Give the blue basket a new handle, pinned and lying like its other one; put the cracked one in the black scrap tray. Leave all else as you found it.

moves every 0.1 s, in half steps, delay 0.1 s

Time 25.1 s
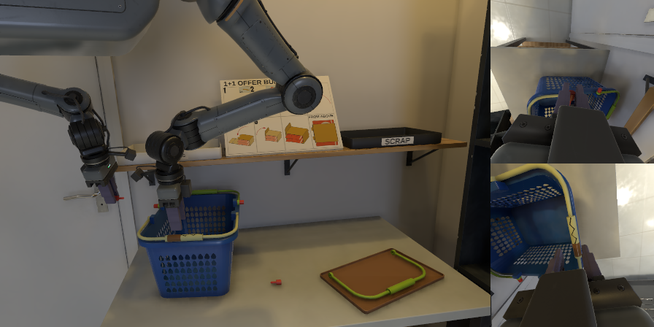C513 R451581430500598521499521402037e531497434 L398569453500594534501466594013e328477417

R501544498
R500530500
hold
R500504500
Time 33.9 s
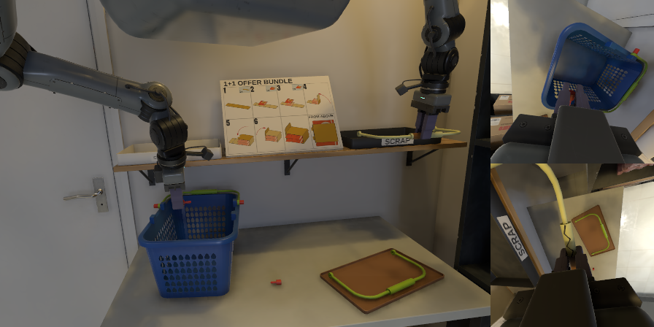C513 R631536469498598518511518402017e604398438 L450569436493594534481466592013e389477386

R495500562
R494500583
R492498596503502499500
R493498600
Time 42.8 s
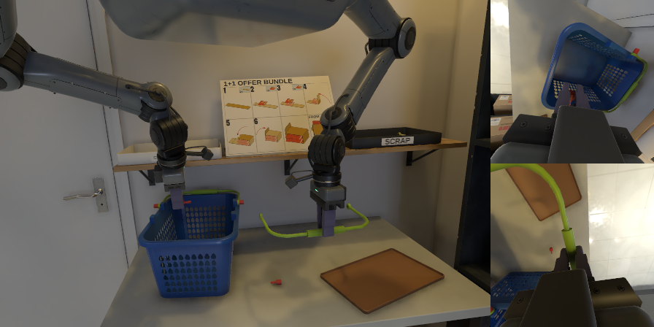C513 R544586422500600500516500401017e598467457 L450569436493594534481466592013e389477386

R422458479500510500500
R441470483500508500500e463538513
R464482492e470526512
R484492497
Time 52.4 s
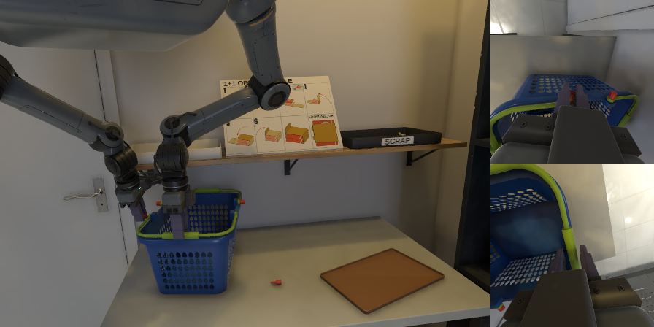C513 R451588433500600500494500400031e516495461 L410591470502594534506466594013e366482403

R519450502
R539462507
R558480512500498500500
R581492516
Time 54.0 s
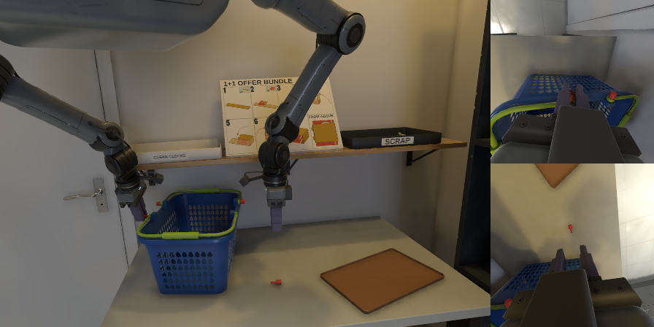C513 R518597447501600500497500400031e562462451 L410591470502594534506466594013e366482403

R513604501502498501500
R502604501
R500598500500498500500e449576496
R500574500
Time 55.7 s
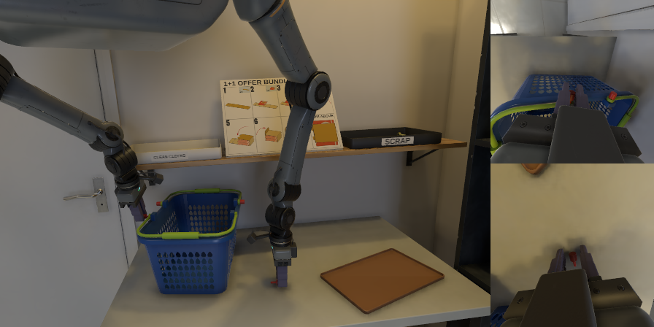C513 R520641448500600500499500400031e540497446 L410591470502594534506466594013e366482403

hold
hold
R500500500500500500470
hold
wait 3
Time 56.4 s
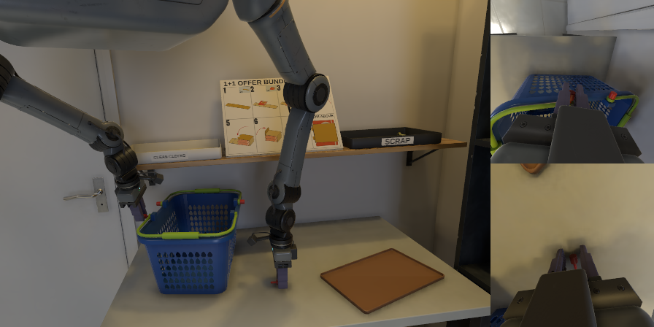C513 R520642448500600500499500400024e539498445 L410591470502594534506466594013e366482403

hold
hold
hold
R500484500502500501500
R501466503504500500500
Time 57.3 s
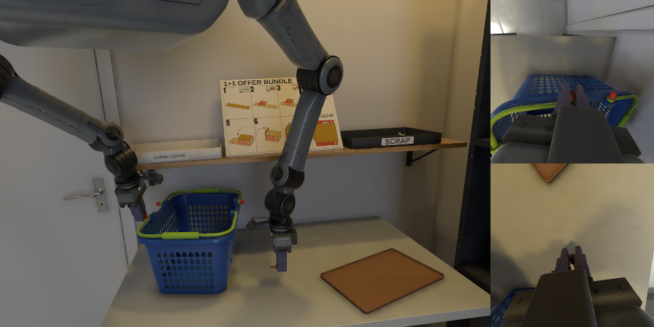C513 R521628449501600506498506400014e548488448 L410591470502594534506466594013e366482403

R482404516515502501500
R473408525518504500500
R460416532518504500500
R448424540518502500500
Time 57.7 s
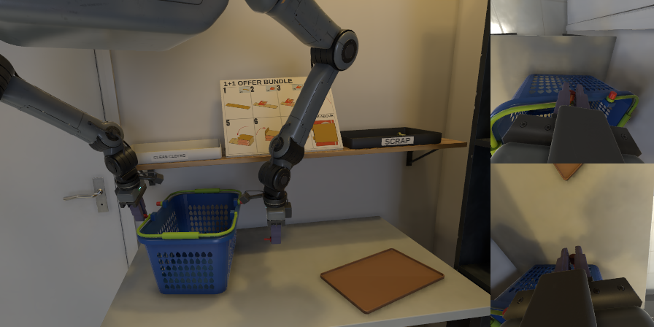C513 R516604453501598520496520402014e558473450 L410591470502594534506466594013e366482403

R438440546518502500500
R435456549516502499500
R446472539512502499500
R466484526507502499500
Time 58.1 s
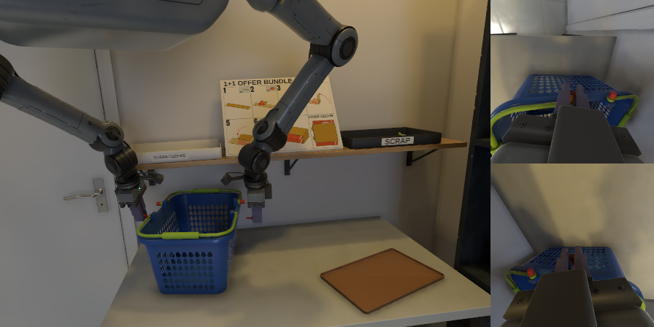C513 R504593461502595531495531405014e558469452 L410591470502594534506466594013e366482403

R483494512
R494500504502500501500
hold
hold
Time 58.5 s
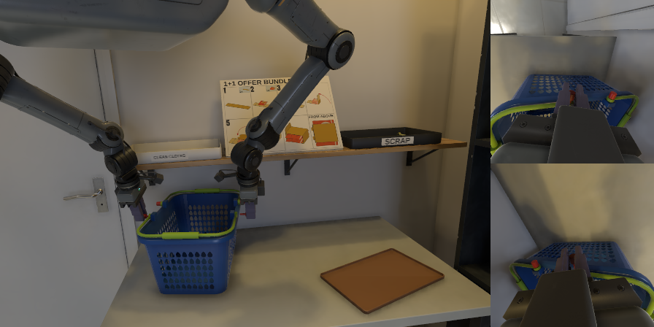C513 R499591465502594534494534406014e556471453 L410591470502594534506466594013e366482403

hold
R496500500
R490500502
R488500503
R488500501
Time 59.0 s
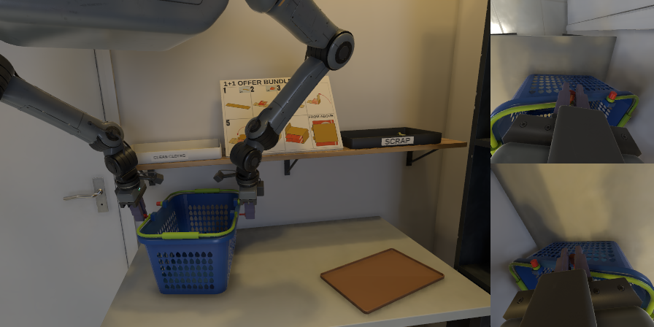C513 R498591465502594534494535406014e556471453 L410591470502594534506466594013e366482403

R491500500
R491500500
R493500501
R493500501
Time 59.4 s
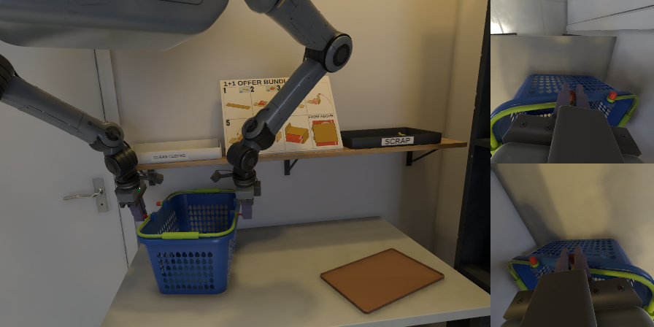C513 R496591465502594534494534406014e555472453 L410591470502594534506466594013e366482403

hold
hold
hold
R500500500
R498500499498500499500 L503500499
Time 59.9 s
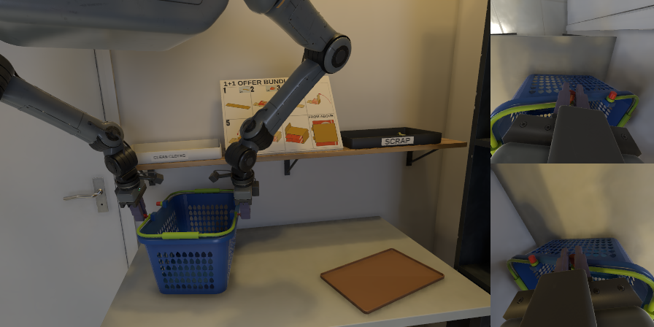C513 R495591465502594534494534406014e554473453 L410591470502594534506466594013e366482403

R496500500 L504500500
R495500502 L507500499
R493500501 L510500498
R488500501501500503500 L512500499501500498500
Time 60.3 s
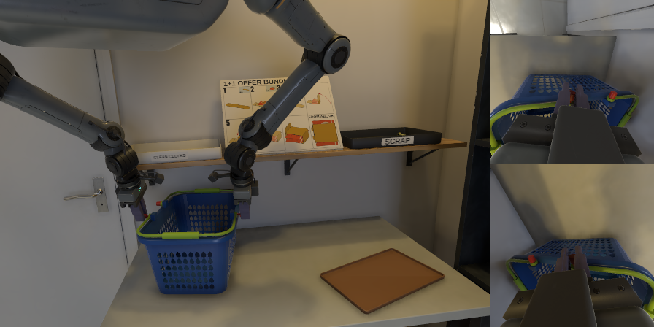C513 R495591465503594534494534406014e554473454 L411591470502594534506466594013e366482403

R484500501 L516500499
R481500502 L519500498
R479500501 L523500498500502496500
R477500502500498504500 L523502498
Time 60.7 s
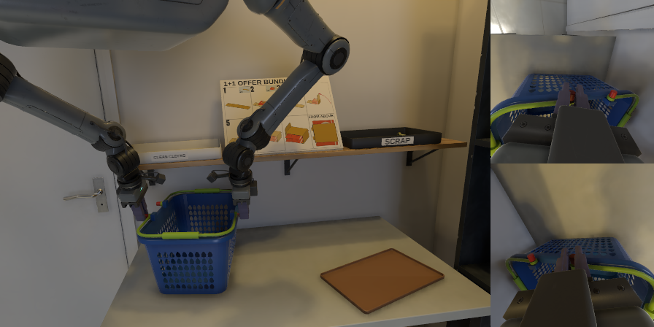C513 R494591465503594534494534406014e553474454 L412591470501594535506465594013e367482403

R477500502 L526500497
R479500501 L526500497
hold
hold
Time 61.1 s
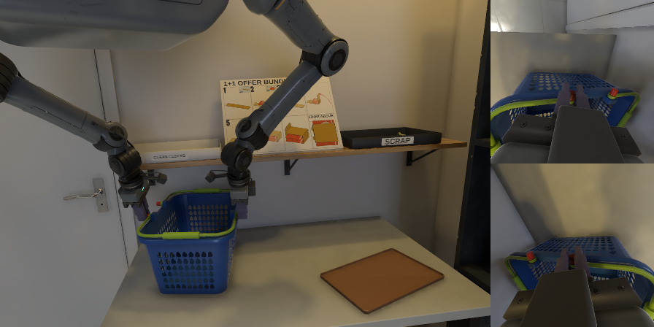C513 R493591466503594534495534406014e553474454 L413591470502594535506465594013e367482403

hold
R482500500 L521500497
L523500498
L526500497
L528500498
hold
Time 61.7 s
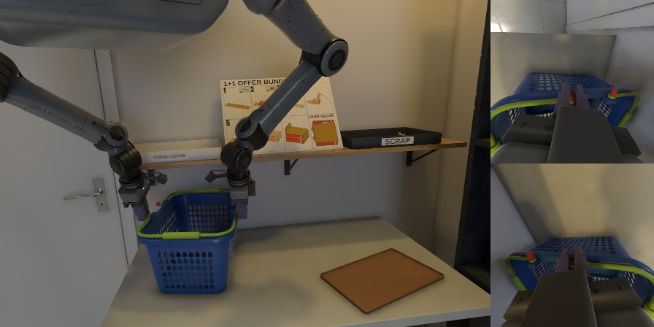C513 R493591466503594534495534406014e553474454 L413591470501594535506465594013e368482403

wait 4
R485500499 L524500496
R489500499 L521500497
R494500499 L516500499
R498500499 L510500498
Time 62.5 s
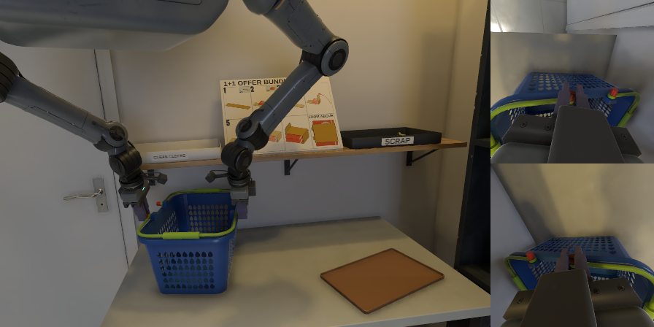C513 R493591466503594534495534406014e553474454 L413591470502594535506465594013e368482403

R501500498 L505500498500502496500
R503500499 L501500498
R503500499
hold
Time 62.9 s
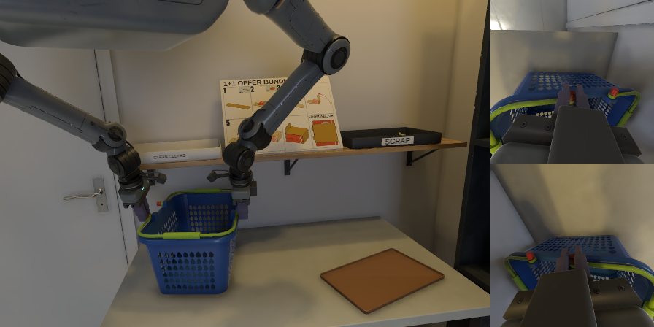C513 R493591465501594534495534406014e554473454 L414591470504594534506465594013e367482403

hold
hold
hold
R502500501500500500516 L497500501500500500517
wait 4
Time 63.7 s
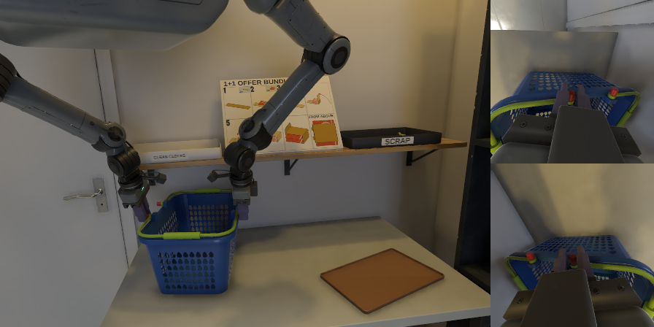C513 R494591465501594534495534406028e554473454 L413591470504594534506465594025e367482403

hold
R500490496 L500490496
R502474490 L496474489499498502500
R509454482501500498500 L490454484
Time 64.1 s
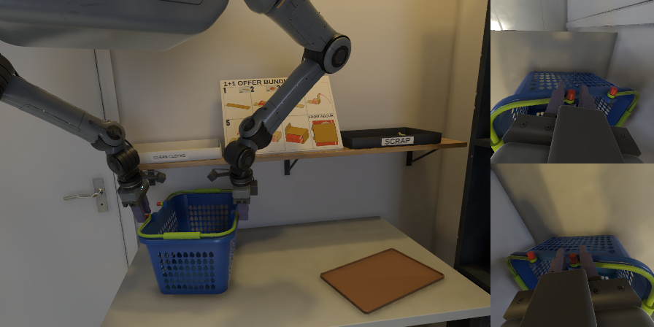C513 R494589465501594534495534406030e554473454 L413590469504594534506465594030e366481403

R512432475 L485432475499498502500
R515416467 L480416468e438460491
R516406466 L480406468e437456488
R514416469 L482416472e450458490
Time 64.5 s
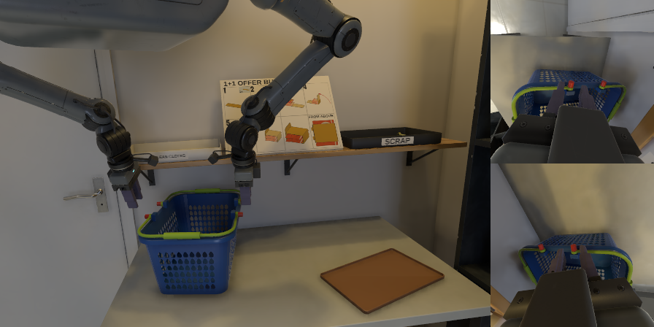C513 R497573458501594534495534406030e560463452 L409573463502594534505466594030e355474402

R510440478 L485440480
R507468486 L493466488
R503488493
hold
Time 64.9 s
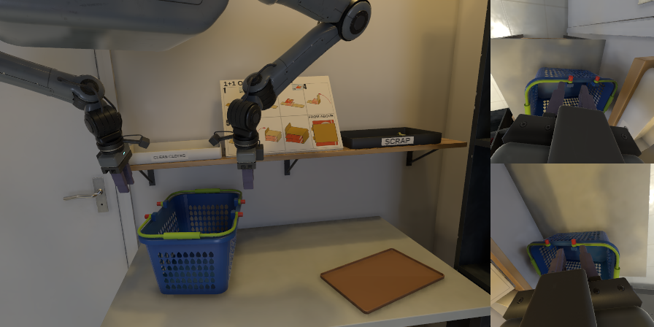C513 R499562454501594534495534406030e565453450 L407562460502594534505466594030e347467400

hold
hold
hold
hold
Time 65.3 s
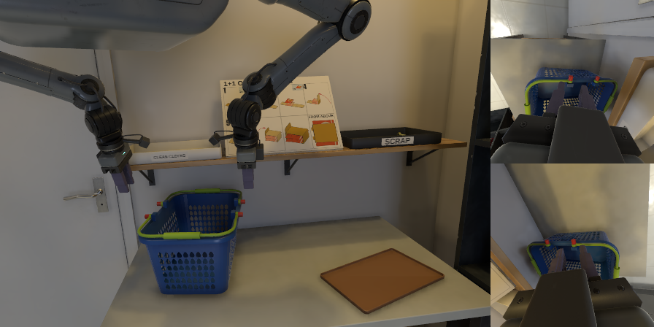C513 R499562454502594534495534406030e565453450 L407562460502594534505466594030e347467400

hold
hold
hold
hold
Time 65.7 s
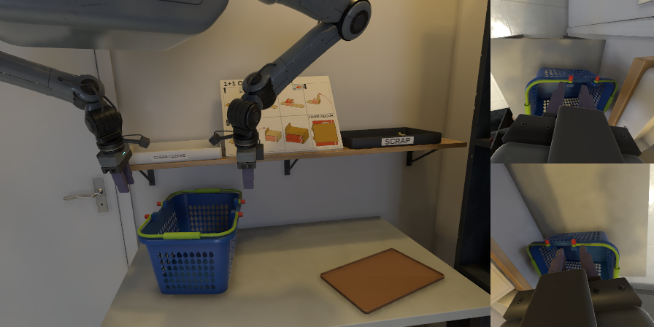C513 R499562454502594534495534406030e565453450 L407562460502594534505466594030e347467400

done
